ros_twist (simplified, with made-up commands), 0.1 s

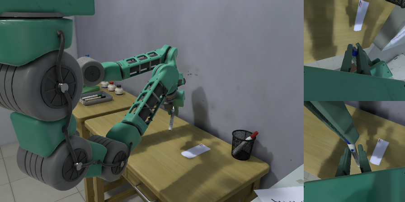R 580 54 864, 48 29 -83, 59 -81 5, 20. L 596 64 890, -22 -51 -83, -2 -85 53, 13. Base. Camera -79 -675 1287, 56 75 -35, 81 -59 2

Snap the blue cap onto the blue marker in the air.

right_twist: {linear: {x: -0.042, y: -0.027, z: 0.052}, angular: {x: 0.00, y: 0.00, z: 0.00}}
right_gripper: {position: 0.045}
left_twist: {linear: {x: 0.000, y: 0.000, z: 0.000}, angular: {x: 0.00, y: 0.00, z: 0.00}}
left_gripper: {position: 0.000}
cmd_vel: {linear: {x: 0.000, y: 0.000}, angular: {z: 0.00}}
